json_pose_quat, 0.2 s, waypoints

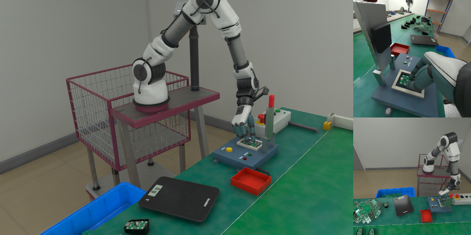R 754 24 55, 41 4 -91, 10 -100 0, 6, tips 15 30 125, 16 58 126, 7 44 67, -10 42 59. Camera 1460 -877 646, -73 56 -40, 63 78 -5
{"arm": {"position": [0.754, 0.024, 0.055], "rotation": [0.011, -0.976, -0.047, -0.210], "gripper": 0.006, "thumb": [0.015, 0.030, 0.125], "index": [0.016, 0.058, 0.126], "middle": [0.007, 0.044, 0.067], "ring": [-0.010, 0.042, 0.059]}}

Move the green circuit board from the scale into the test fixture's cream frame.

{"arm": {"position": [0.755, 0.024, 0.052], "rotation": [0.012, -0.975, -0.047, -0.215], "gripper": 0.000, "thumb": [0.016, 0.036, 0.123], "index": [0.017, 0.052, 0.125]}}
